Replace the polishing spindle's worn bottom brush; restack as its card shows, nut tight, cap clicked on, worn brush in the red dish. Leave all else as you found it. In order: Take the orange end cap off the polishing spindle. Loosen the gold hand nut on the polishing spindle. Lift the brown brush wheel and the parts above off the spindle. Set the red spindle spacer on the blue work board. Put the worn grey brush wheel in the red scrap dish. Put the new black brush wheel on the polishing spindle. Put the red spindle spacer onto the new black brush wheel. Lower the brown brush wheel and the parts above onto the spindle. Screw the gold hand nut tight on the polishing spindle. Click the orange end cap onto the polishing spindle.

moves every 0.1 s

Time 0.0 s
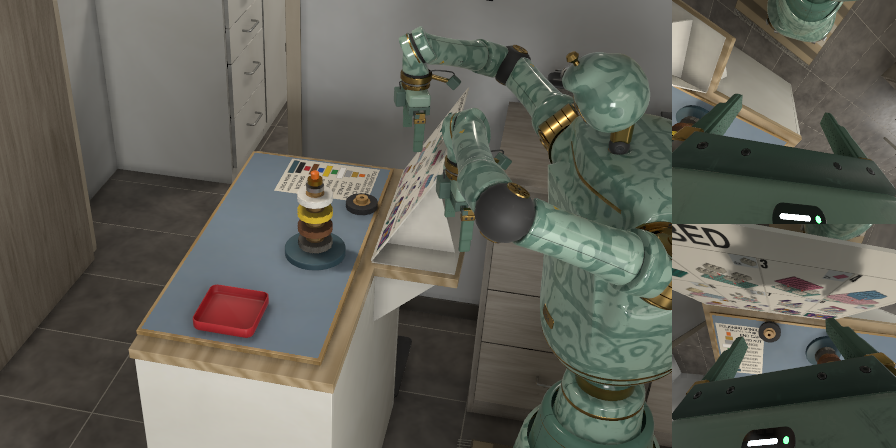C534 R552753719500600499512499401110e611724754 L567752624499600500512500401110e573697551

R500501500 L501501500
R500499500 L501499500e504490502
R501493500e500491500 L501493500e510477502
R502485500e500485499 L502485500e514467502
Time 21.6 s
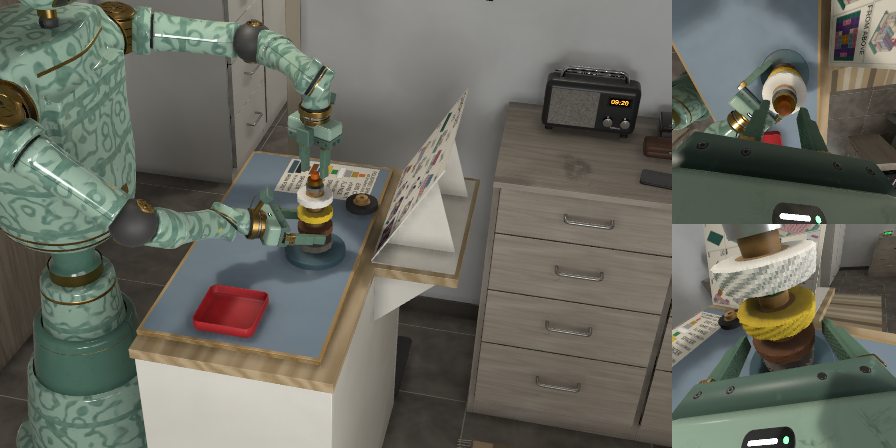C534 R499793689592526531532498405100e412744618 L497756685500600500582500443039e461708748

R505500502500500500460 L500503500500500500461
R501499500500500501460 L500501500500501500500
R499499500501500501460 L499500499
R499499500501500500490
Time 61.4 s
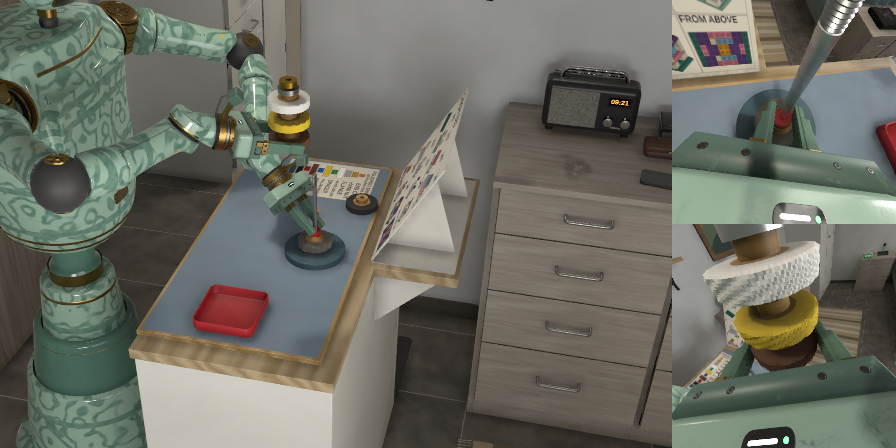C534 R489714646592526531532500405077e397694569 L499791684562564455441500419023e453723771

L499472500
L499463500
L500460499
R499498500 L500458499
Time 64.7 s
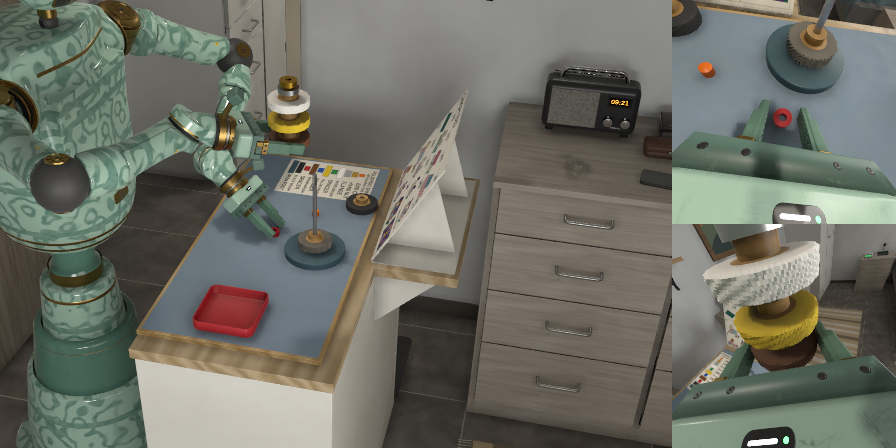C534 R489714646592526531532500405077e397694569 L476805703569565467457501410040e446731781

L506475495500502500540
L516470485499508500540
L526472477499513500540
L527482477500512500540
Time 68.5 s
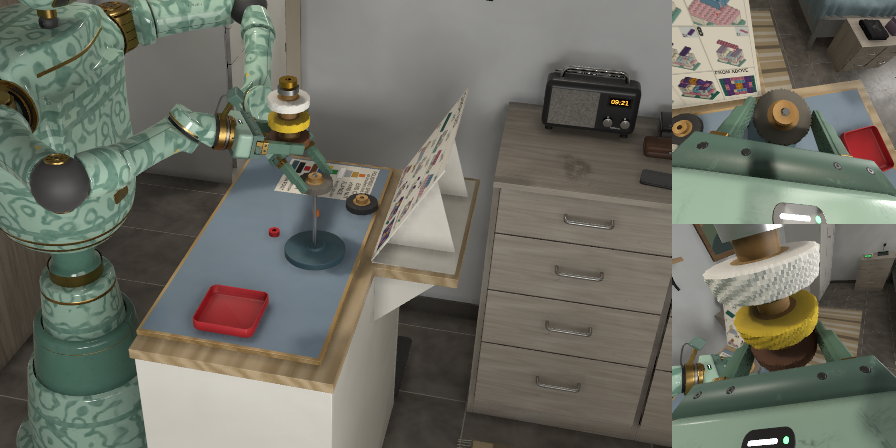C534 R489714646592525531532500405077e397694569 L499759684562564455441501419076e456695774

L501478499e498486503
L501491499
L501497500
hold
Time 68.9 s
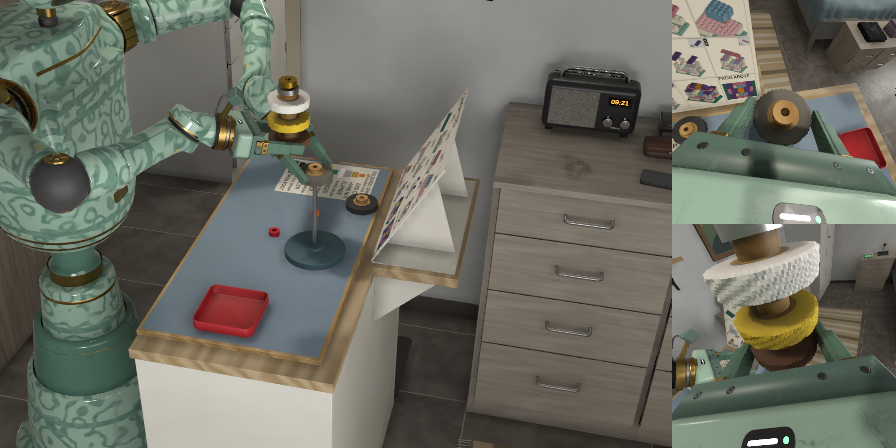C534 R489714646592525531532500405077e397694569 L499755684562564455441501419076e456692775

hold
hold
L501489500
L500479499
L498475497
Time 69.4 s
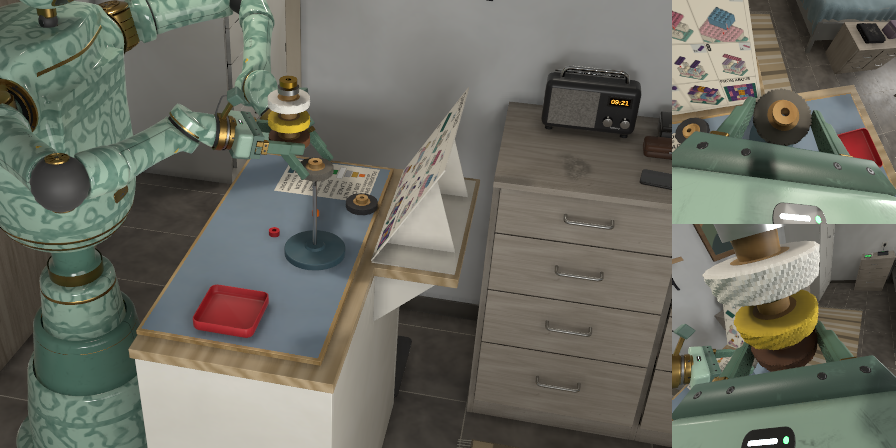C534 R489714646592525531532500405077e397694569 L499751684562564455441501419076e455689775

L492478493500502500500
L479488483500505500500
L468501474499507500500
L465514472499508500500
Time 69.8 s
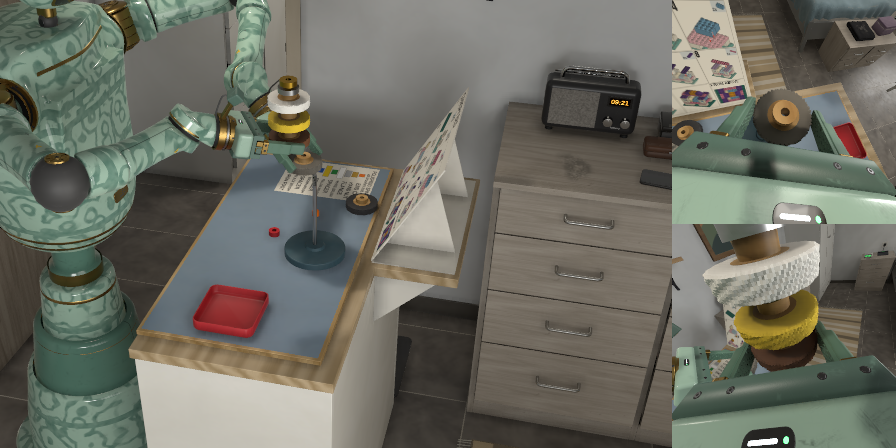C534 R489714646592526531532500405077e397694569 L491746677559564451436501423076e456686772

L465524472500509500500
L466529474500509500500
L468531476499508500500
L468534477499508501500
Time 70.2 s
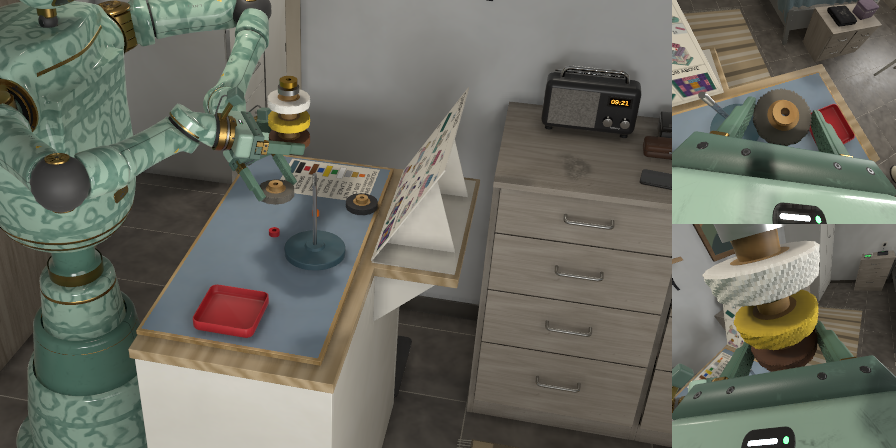C534 R489714646592526531532500405077e397694569 L477758666553564444427501432076e460695762

L470535478500508501500
L471535478500508500500
L471536479500508500500
L472537479499508500500
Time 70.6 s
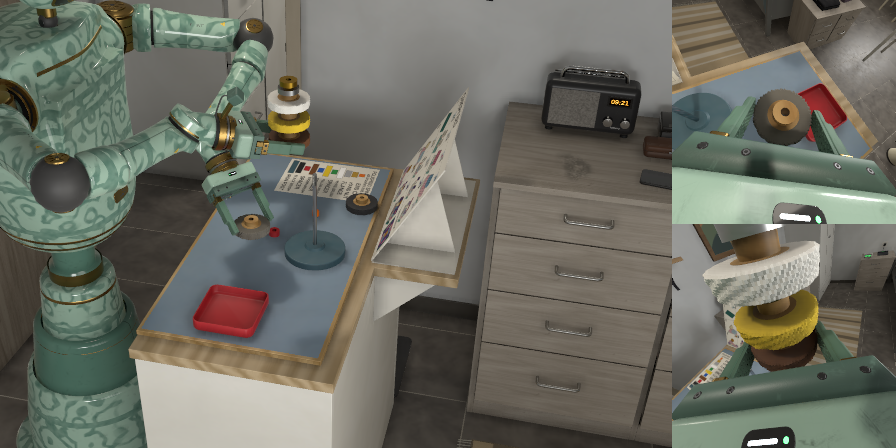C534 R489714646592526531532500405077e397694569 L464774656545564438419500441076e460709752

L474535479499508500500
L481529481500506500500
L488521484500503500500
L494511489
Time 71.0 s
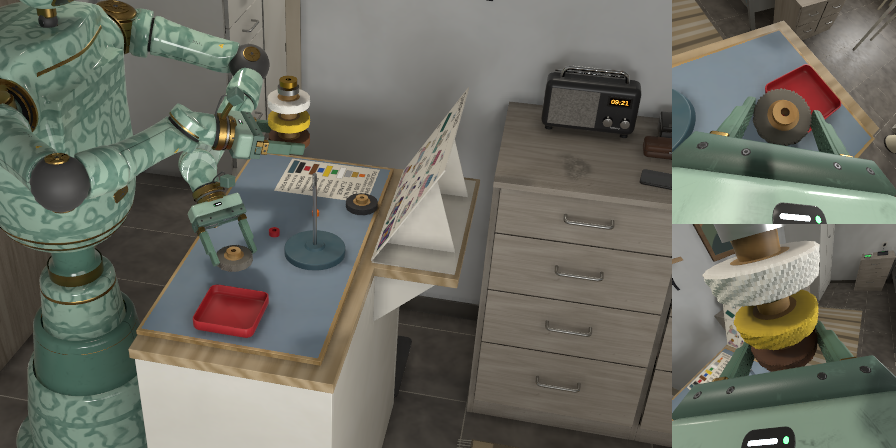C534 R489714646592526531532500405077e397694569 L456787647540564434415500448076e458720744

L498504495
L500501499
L500500500
hold
hold
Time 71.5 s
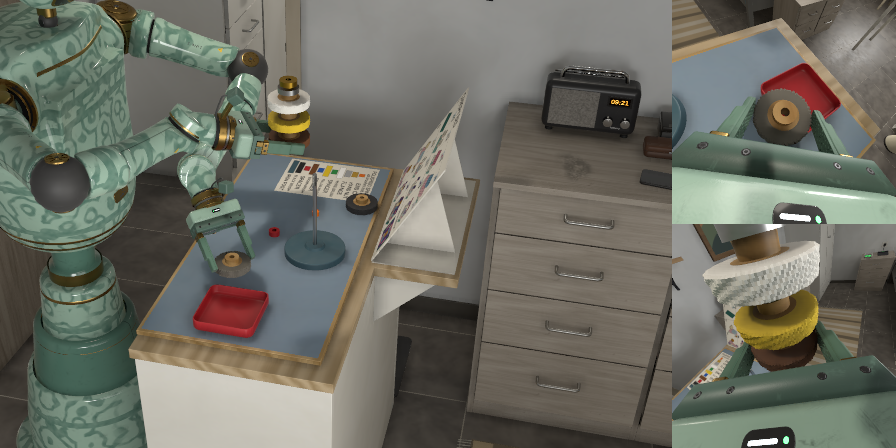C534 R489714646592526531532500405077e397694569 L456789646540564434415500448076e458721742

L500500488500501500500e501496486
L501500474e499497473
L501501463
L502503458
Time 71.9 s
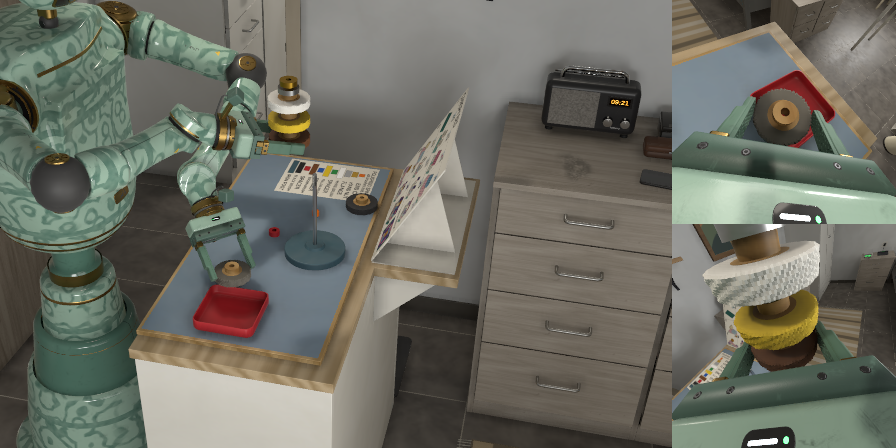C534 R489714646592526531532500405077e397694569 L456789636539564434414500449076e457721732

L501511465
L500519476
L499524489
L499526498
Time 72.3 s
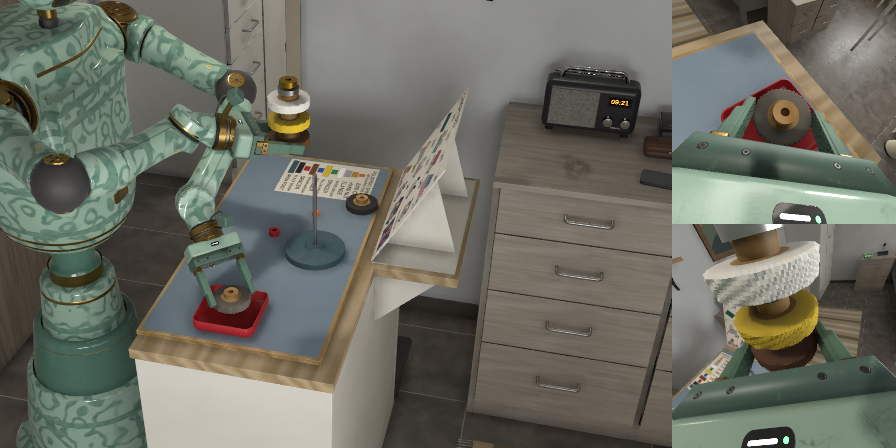C534 R489714646592526531532500405077e397694569 L457797624539564434414500449076e452726721

L499522502
L498515501
L498507500
L499502501501500500512
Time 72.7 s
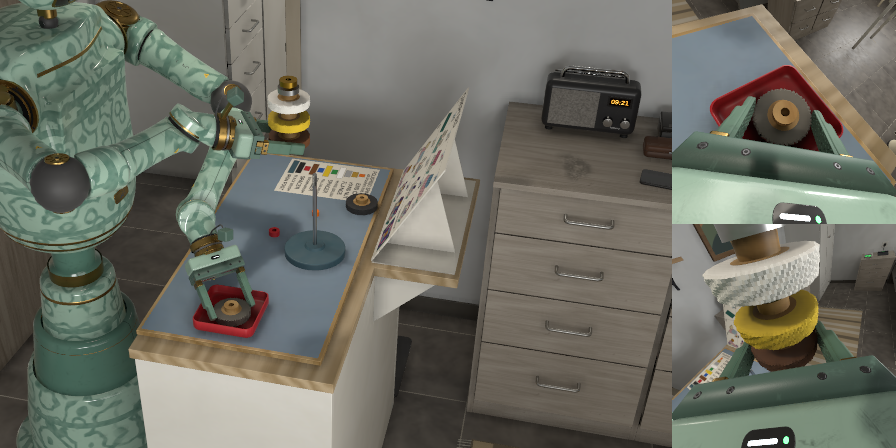C534 R489714646592526531532500405077e397694569 L457804624539564434414500449076e450731721

L500500501
hold
L500499500500500499500
hold
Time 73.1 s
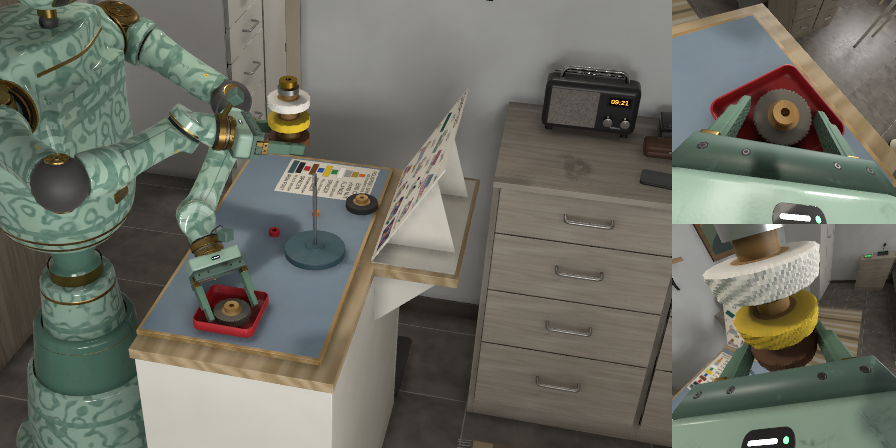C534 R489714646592526531532500405077e397694569 L457804625540564434414501449088e450731720

L499500500
hold
hold
hold
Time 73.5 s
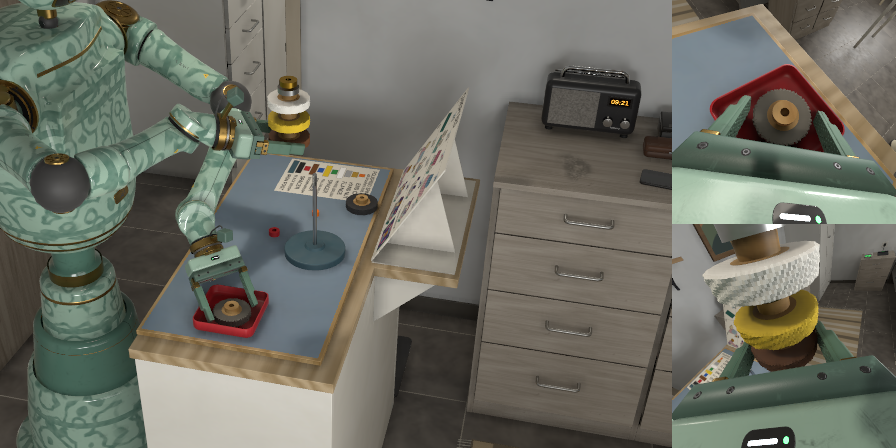C534 R489714646592526531532500405077e397694569 L457804625540564434414501449088e449731720

L500485501
L500472502
L502470512500498500500
L505474525500495500500
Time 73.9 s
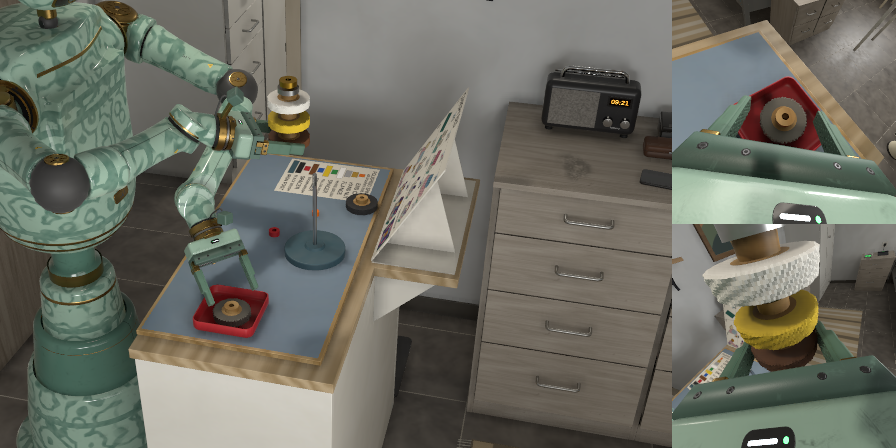C534 R489714645592525531532500405077e397694569 L457794628541564435415501447088e453725723

L508485538500492500500
L511496547500490500503
L513501551500489500500
L515502552500488500500e503501540
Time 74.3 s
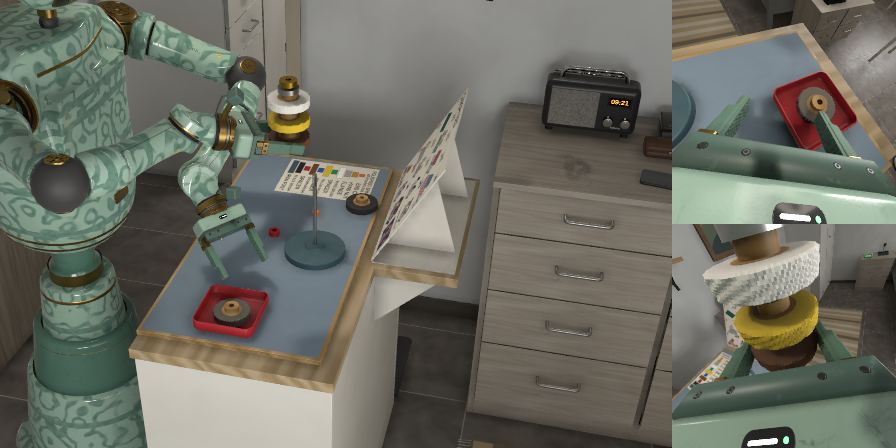C534 R489714646592525531532500405077e397694569 L463791648550564442424501435091e457724739

L517502552500488500500
L518502552500488500500
L519502551500488500500
L521502550501488500503
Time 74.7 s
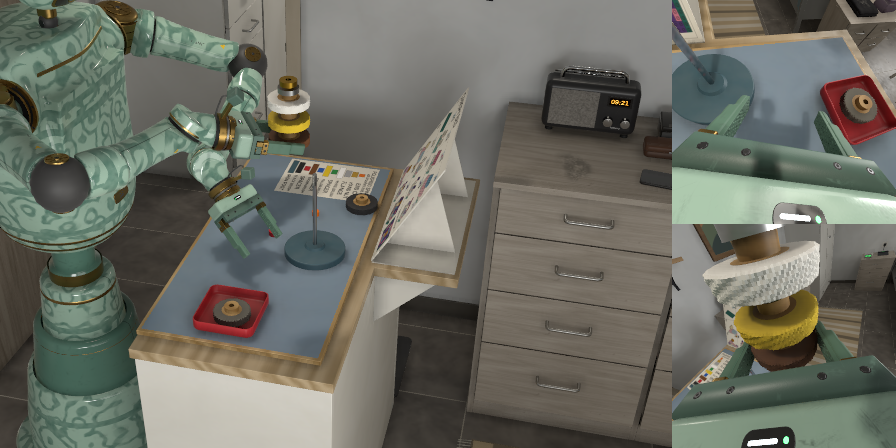C534 R489714646592525531532500405077e397694569 L471792671559564452437500422091e456724757

L523502549501489500500
L524502548500489500500e494492534
L526501547500488500500e493491531
L528501547500488500500e492492529
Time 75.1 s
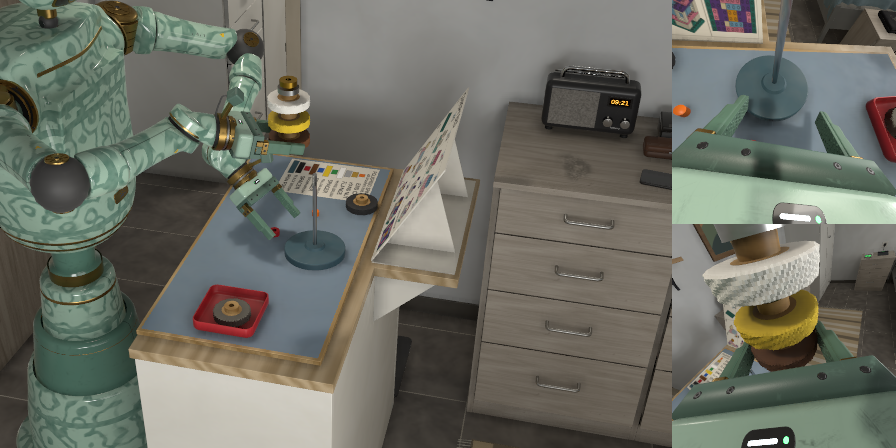C534 R489714646592525531532500405077e397694569 L482793691567565463451500413094e454721772

L529501545500488499500e492492526
L530502545501488499503
L532501543501488500500
L533501542500489500504
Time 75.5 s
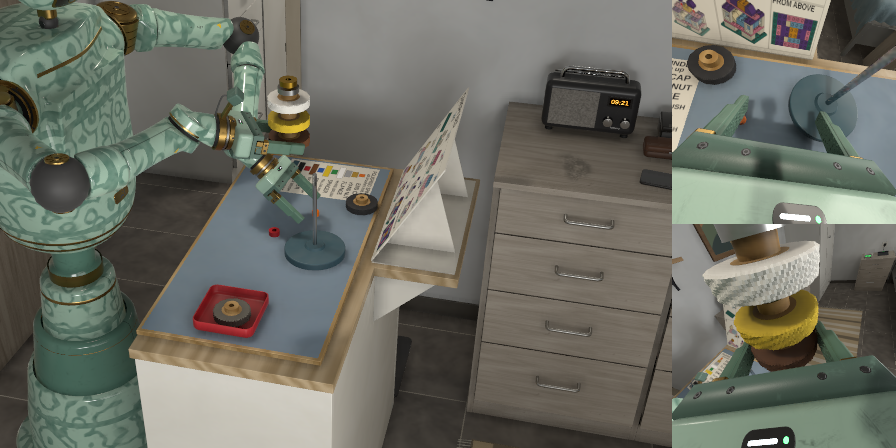C534 R489714646592525531532500405077e397694569 L496794711572564475467500405094e450718783

L535501541500489500500
L536501540500488500505
L537501538500488500500
L536502535500490500500e501495500
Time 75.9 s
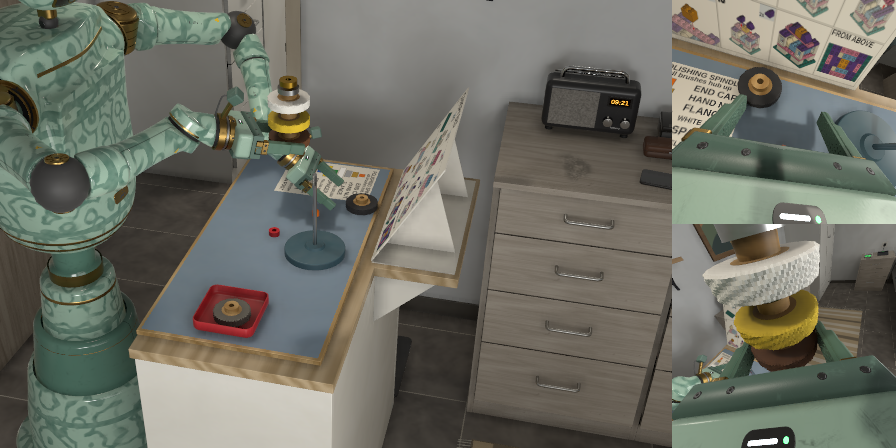C534 R489714646592526531532500405077e397694569 L513794728575564487484499401099e448716787

L530504527500492500500
L522506517501494500500
L512506507
L504504501
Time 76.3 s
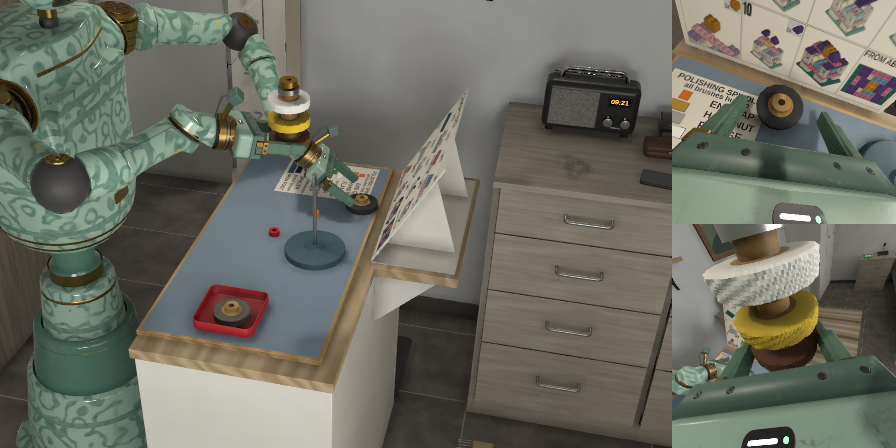C534 R489714646592526531532500405077e397694569 L521797734576565493491500400099e449716785

hold
hold
hold
L507508501500500499500
L513516501
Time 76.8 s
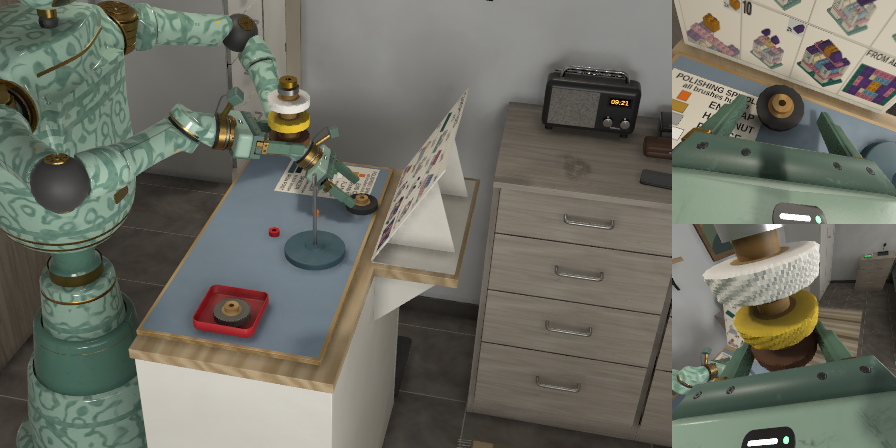C534 R489714646592525531532500405077e397694569 L523799734576564493491500400099e450717784

L513517500
L510515500
L506509501
L502503500500500500460
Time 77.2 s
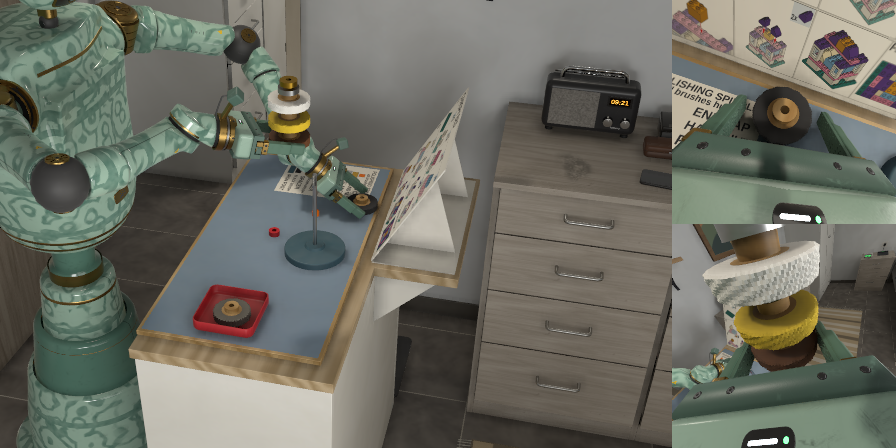C534 R489714646592526531532500405077e397694569 L528805734577564493491500400099e451722778

L500500500500500500460
L499500500501501500460
L499500500501501500490
L499500500500500500490
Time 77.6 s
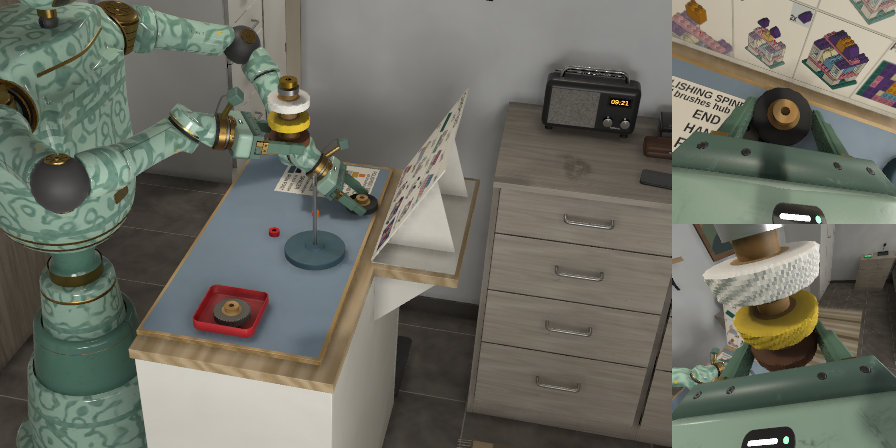C534 R489714646592526531532500405077e397694569 L528805734577564493491500400076e451722778

L499500501500500500490
hold
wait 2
L498486499
L497470497
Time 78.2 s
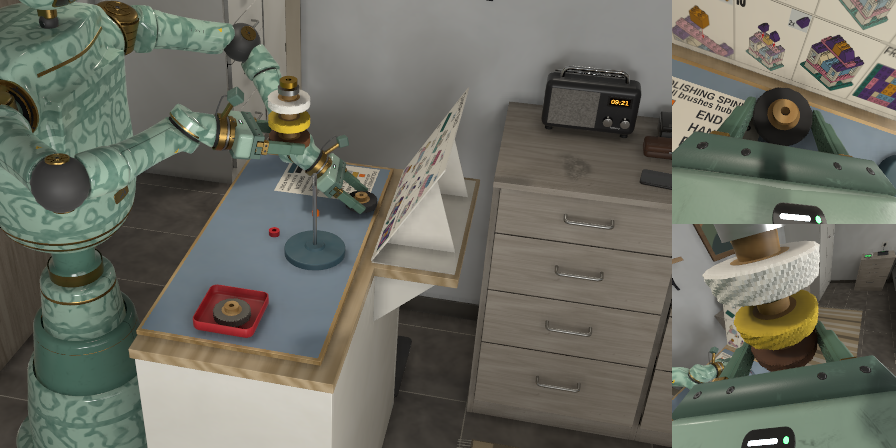C534 R489714646592526531532500405077e397694569 L528801734576564493490501400076e451720780

L494457489500504500500
L489452480500508500500e500468513
L487451474500510500500
L486452472500511500500
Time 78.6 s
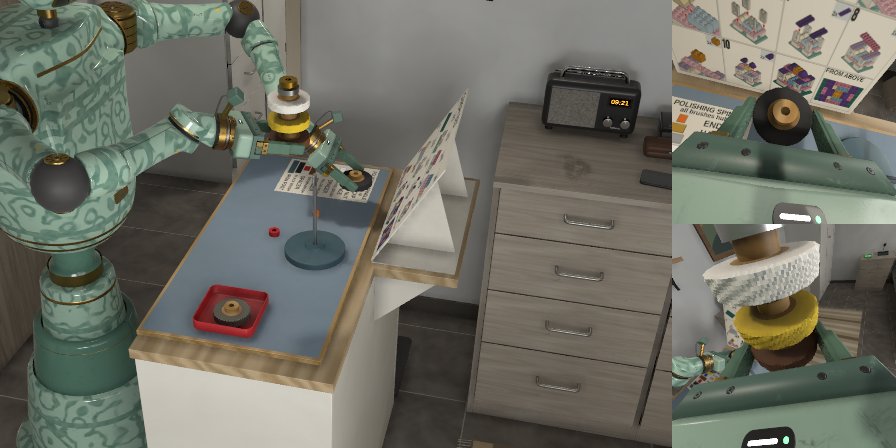C534 R489714646592525531532500405077e397694569 L522781725575564484479501402076e451708785

L484453470499511500500
L483455468499511500500
L482456466500511500500
L481459464500511500500
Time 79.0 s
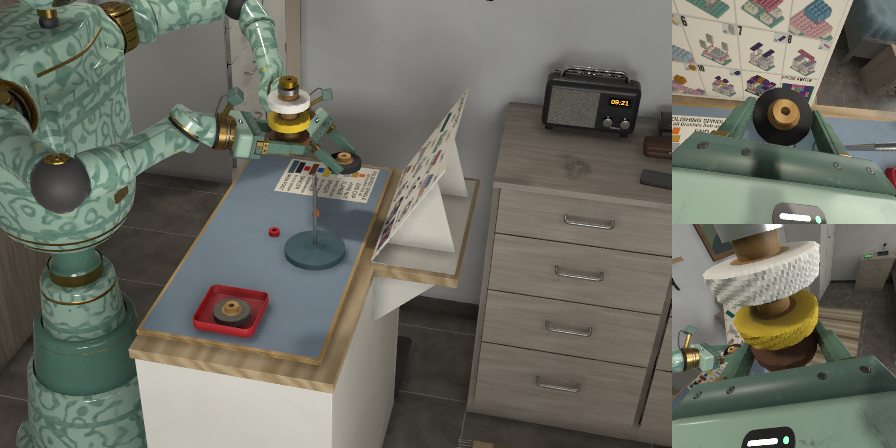C534 R489714646592525531532500405077e397694569 L515762711571564472463501407076e450697787

L479463461499512500500
L477467459499512500500e505478488
L474474456499512500500e507480481
L474483455500511500500e509488479
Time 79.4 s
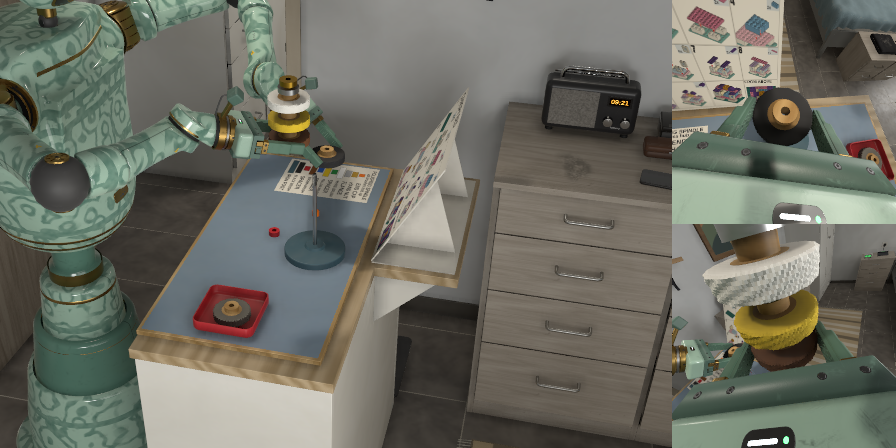C534 R489714646592526531532500405077e397694569 L504750693565564460447500415076e452688782

L479496464500508500500e509497480
L486505477499505500500
L493507489499503500500
L497505497
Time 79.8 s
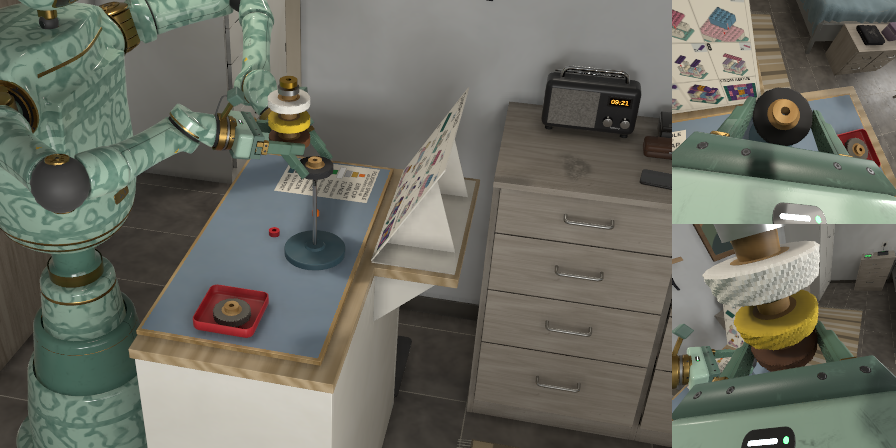C534 R489714646592526531532500405077e397694569 L499752684562564455441500419076e455688775

L499502500500500500500
hold
hold
L499501501
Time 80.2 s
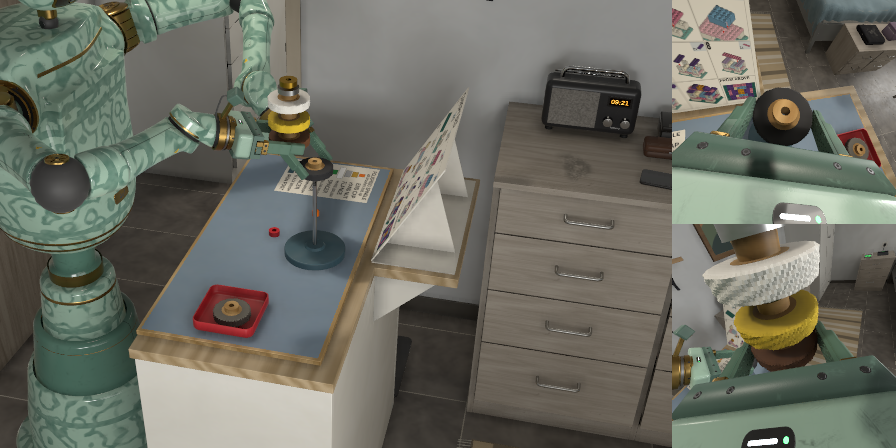C534 R489714646592526531532500405077e397694569 L499752684562564455442500419076e455689775

L499503501
L500505501
L500505500
L499503500
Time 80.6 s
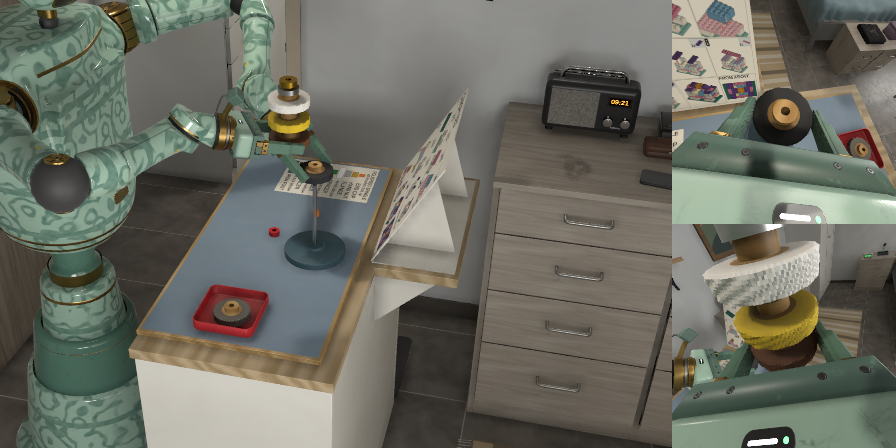C534 R489714646592526531532500405077e397694569 L499754684562564455442500419076e456690775

L499501500
hold
hold
L499506500
L499514500
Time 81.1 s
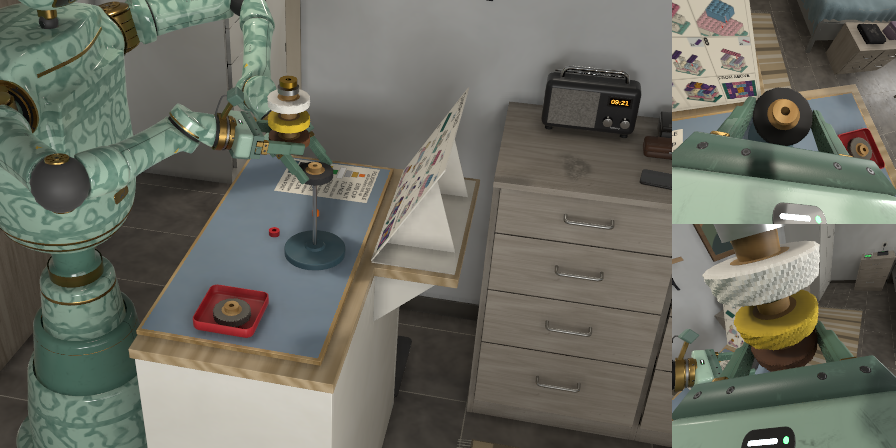C534 R489714646592525531532500405077e397694569 L499756684562564455442500419076e456691774

L499518500
L499520500
L499526501
L499542501501500502500
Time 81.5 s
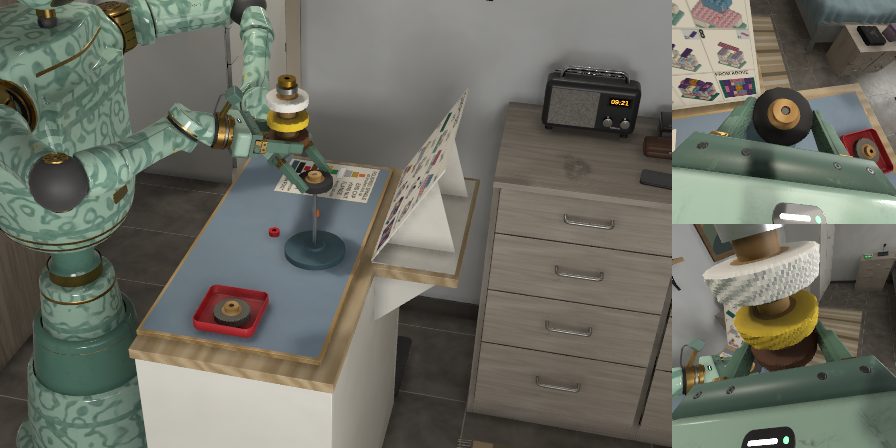C534 R488713646592525531532500405077e397694569 L498764685563563455442500419075e456697774

L502546499
L500539500
L501537500
R499499500 L501538500
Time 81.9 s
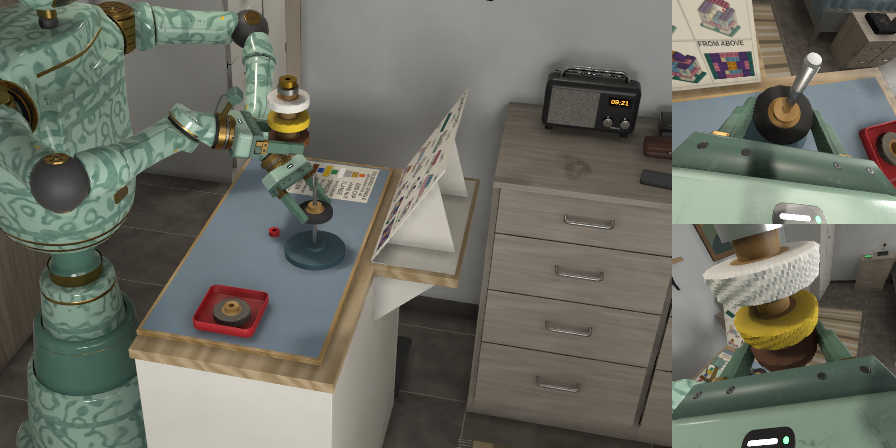C534 R489714646592525531532500405077e397694569 L499783684562564455442500419075e457710770

L501538500
L500535500
L500525500
L500516500
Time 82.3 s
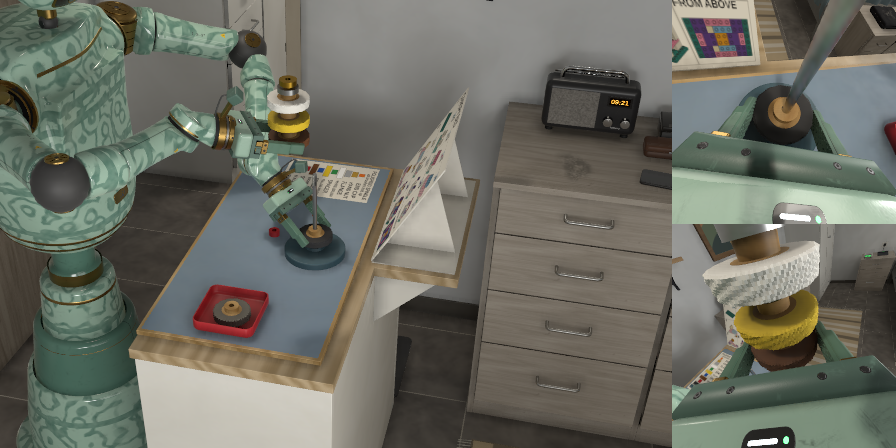C534 R489714646592526531532500405077e397694569 L499798684562564455442500419075e455722767

L500508500
L501503500500500500517
L501500500500501500500
L499500500501501500500
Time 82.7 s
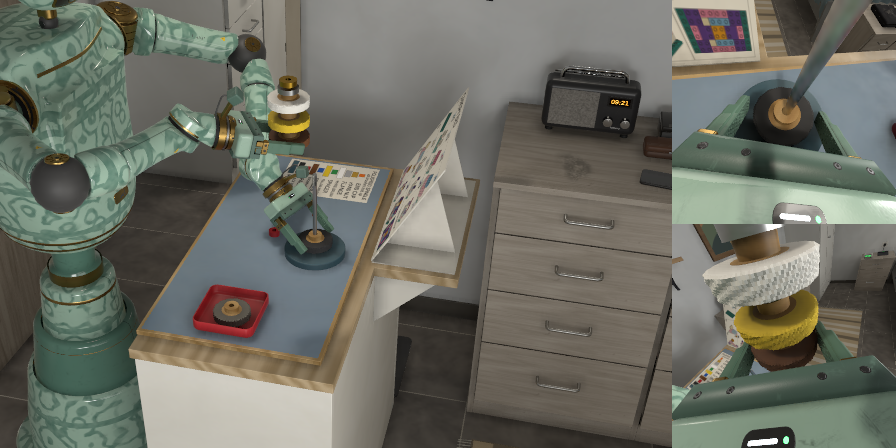C534 R489714646592526531532500405077e397694569 L500800684562564455441500419092e455722767

hold
hold
hold
hold
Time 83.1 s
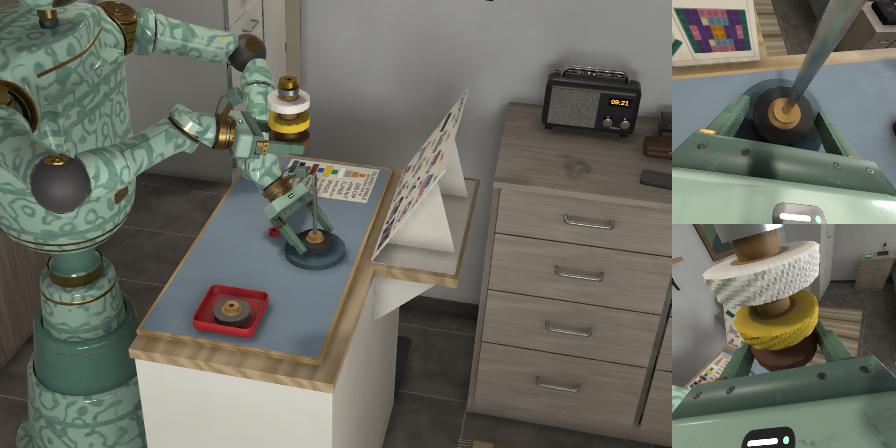C534 R489714646592526531532500405077e397694569 L499800684562565455441501419092e455722766

L488495508
L474491518500500500489
L464489526500497500500
L458490529500494500465e486502531
